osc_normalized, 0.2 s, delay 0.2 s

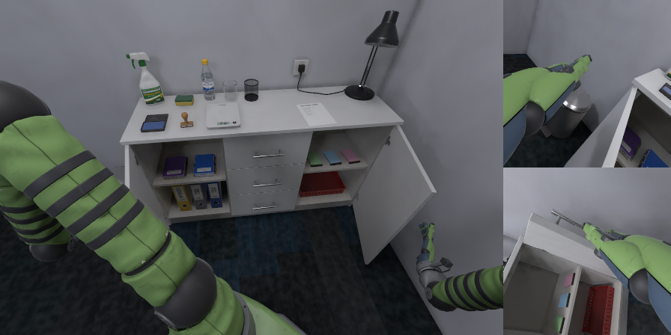R 734 -127 671, 46 88 -8, 84 -47 -27, 31, tips 63 122 85, 27 162 112, 4 174 119. L 93 736 815, 81 21 -55, 26 -97 1, 31, tips 63 -122 85, 27 -162 112, 4 -174 119. Camera 35 51 1446, 55 43 -71, 62 -79 0

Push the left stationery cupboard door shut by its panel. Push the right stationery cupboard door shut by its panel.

[0.130, -0.052, -0.214, 0.064, 0.089, 0.106, 0.47, 0.000, 0.000, 0.000, 0.000, 0.000, 0.000, 0.000, 0.000, 0.000, 0.036, -0.053, -0.043, -0.154, 0.056, -0.157, 0.47, 0.000, 0.000, 0.000, 0.000, 0.000, 0.000, 0.000, 0.000, 0.000]
